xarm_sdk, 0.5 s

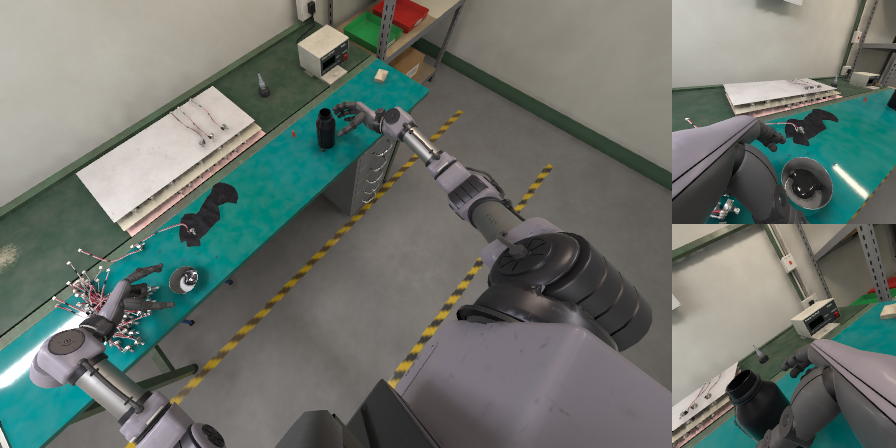R 620 -510 100, 60 70 -39, 76 -65 1, 90, tips 15 -6 124, 25 99 125, 5 99 125, -15 99 122, -38 96 106. L 597 226 71, -17 -61 -78, -96 26 0, 96, tips 15 10 123, 26 -106 124, 5 -104 126, -11 -40 66, -27 -38 59. Base. Camera 198 -41 740, 25 -27 -93, -73 -68 0
right.set_servo_cartesian([620.4, -510.2, 100.2, 178.8, -66.9, 50.6])
right.set_gripper_position(798)
right.move_thumb(14.7, -6.1, 124.4)
right.move_index(25.3, 99.2, 125.3)
right.move_middle(5.0, 99.0, 125.5)
right.move_ring(-15.5, 99.4, 122.2)
right.move_little(-38.4, 96.2, 106.2)
left.set_servo_cartesian([597.4, 225.8, 71.3, 179.9, -38.9, -105.2])
left.set_gripper_position(850)
left.move_thumb(14.8, 10.5, 123.1)
left.move_index(25.9, -105.5, 124.4)
left.move_middle(5.0, -103.9, 125.7)
left.move_ring(-11.3, -40.2, 65.6)
left.move_little(-27.2, -38.1, 59.1)
base.move(0.0, 0.0, 0.0)

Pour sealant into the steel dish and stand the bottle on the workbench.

right.set_servo_cartesian([585.9, -551.7, 130.5, 178.8, -67.0, 50.7])
right.set_gripper_position(802)
right.move_thumb(15.1, -6.4, 124.4)
right.move_index(25.4, 99.1, 125.3)
right.move_middle(5.0, 98.7, 125.4)
right.move_ring(-15.7, 99.6, 122.1)
right.move_little(-38.8, 97.9, 105.6)
left.set_servo_cartesian([606.4, 257.6, 112.1, 179.9, -39.0, -105.2])
left.move_thumb(15.0, 10.8, 123.9)
left.move_index(25.9, -104.0, 124.9)
left.move_middle(5.0, -104.1, 125.6)
left.move_ring(-11.5, -40.1, 65.7)
left.move_little(-27.4, -38.0, 59.2)
base.move(0.0, 0.2, 0.0)
